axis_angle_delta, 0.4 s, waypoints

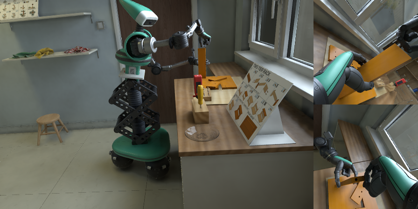R 562 51 1012, 1 1 -100, 77 64 1, 0, tips 15 43 101, 20 50 104, 7 44 66, -10 42 59, -21 41 54. L 548 57 892, -23 -97 -2, -97 23 0, 54, tips 15 -11 124, 23 -80 126, 6 -80 125, -10 -43 56, -22 -42 51. Base. Camera 184 -1836 1291, -2 93 -36, 100 -1 -9

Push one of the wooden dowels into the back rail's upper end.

right position: -0.6 -4.5 0.6; rotation: -0.24 0.37 -0.90 2.3; gripper: 0.7; thumb: 0.2 -1.1 0.6; index: -0.2 1.3 0.4; middle: -0.1 0.0 0.5; ring: 0.0 -0.1 0.5; little: 0.0 0.0 0.4
left position: 0.2 0.1 0.0; rotation: -0.70 0.50 0.50 0.1; gripper: 3.9; thumb: 0.3 -3.1 -0.6; index: -0.1 1.5 -0.2; middle: 0.0 1.5 -0.4; ring: 0.0 0.1 0.0; little: 0.1 0.0 0.0
base: 0.0 0.0 0.0
